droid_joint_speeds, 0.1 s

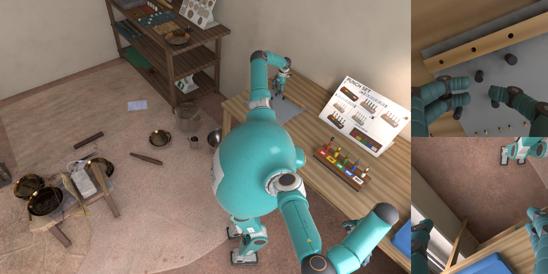R joints 121 120 -97 132 -71 93 124, 277 -403 238, 0 0 -100, 0 100 0, 126, tips 0 -75 146, 12 74 147, -12 74 147. L joints 43 108 -72 73 -61 58 -107, 289 719 56, -1 6 -100, 18 -98 -6, 21, tips 0 20 130, 12 -19 131, -12 -18 131. Torso joints 471. Base. Camera -325 -768 1306, 5 66 -75, 100 -8 0

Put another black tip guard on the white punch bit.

[0.00, 0.00, 0.00, 0.00, 0.00, 0.00, 0.00, 0.00, 0.000, 0.000, 0.000, 0.000, 0.000, 0.000, 0.000, 0.000, 0.000, -0.07, -0.16, -0.03, -0.08, -0.03, -0.13, 0.02, 0.83, 0.000, 0.000, 0.000, 0.000, 0.000, 0.000, 0.000, 0.000, 0.000, 0.000, 0.000, 0.000, 0.00]
